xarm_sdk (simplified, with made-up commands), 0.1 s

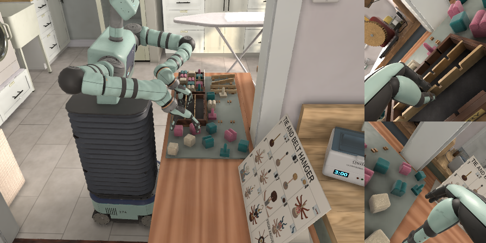R 415 -419 144, 0 0 -100, 100 0 0, 81, tips 13 -10 103, 18 89 104, 3 90 105. L 397 -83 48, 6 -1 -100, -100 -7 -5, 0, tips 13 -32 105, 18 -42 105, 1 -43 105. Base. Camera 499 -1385 849, -8 82 -57, 100 8 -3
right.set_servo_cartesian([415.4, -419.2, 143.8, -179.9, -0.1, 90.0])
right.set_gripper_position(850)
right.move_thumb(12.6, -10.3, 103.3)
right.move_index(17.8, 89.0, 104.3)
right.move_middle(3.4, 89.6, 105.3)
left.set_servo_cartesian([397.1, -83.2, 47.6, -176.9, -0.6, -86.3])
left.set_gripper_position(0)
left.move_thumb(12.9, -31.5, 104.7)
left.move_index(17.6, -42.1, 105.5)
left.move_middle(1.1, -43.0, 105.0)
base.move(0.0, 0.0, 0.0)

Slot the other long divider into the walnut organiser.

right.set_servo_cartesian([415.6, -418.8, 143.9, -179.8, 0.0, 90.0])
left.set_servo_cartesian([397.4, -82.9, 38.4, -176.9, -0.6, -86.2])
left.move_thumb(18.4, -65.6, 85.1)
left.move_index(15.6, -23.7, 95.9)
left.move_middle(4.5, -32.5, 99.0)
base.move(0.0, 0.1, 0.0)
